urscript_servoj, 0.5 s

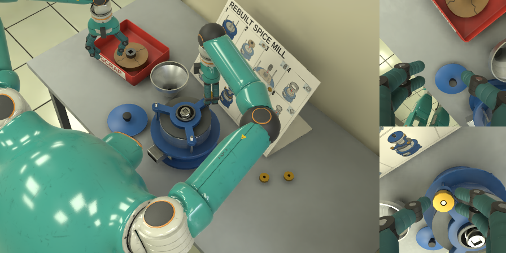R joints 97 28 -73 71 92 -90 -162, 517 -5 171, 0 0 -100, -71 -71 0, 32, tips 0 -25 146, 12 24 147, -12 24 147. L joints 113 82 -106 106 -73 74 -8, 440 318 202, 0 1 -100, 66 -76 0, 49, tips 0 34 145, 12 -32 147, -12 -32 146. Torso joints 481. Base. Camera -293 -529 1382, 46 34 -82, 60 -80 1
servoj([1.6996, 0.4963, -1.2816, 1.2420, 1.6007, -1.5757, -2.8359]) # right
rq_move(190) # right
set_thumb([0.000, -0.025, 0.146]) # right
set_index([0.012, 0.024, 0.147]) # right
set_middle([-0.012, 0.024, 0.147]) # right
servoj([1.9676, 1.4278, -1.8531, 1.8578, -1.2668, 1.2893, -0.1390]) # left
rq_move(157) # left
set_thumb([0.000, 0.034, 0.145]) # left
set_index([0.012, -0.032, 0.147]) # left
set_middle([-0.012, -0.032, 0.146]) # left
set_torso([0.481])
set_base([0.000, 0.000, 0.0000])

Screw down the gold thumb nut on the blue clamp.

servoj([1.7010, 0.4930, -1.2800, 1.2366, 1.6002, -1.5773, -2.7889]) # right
rq_move(214) # right
set_thumb([0.000, -0.019, 0.146]) # right
set_index([0.012, 0.018, 0.147]) # right
set_middle([-0.012, 0.019, 0.147]) # right
rq_move(156) # left
set_index([0.012, -0.032, 0.146]) # left
set_base([0.000, 0.000, -0.0001])
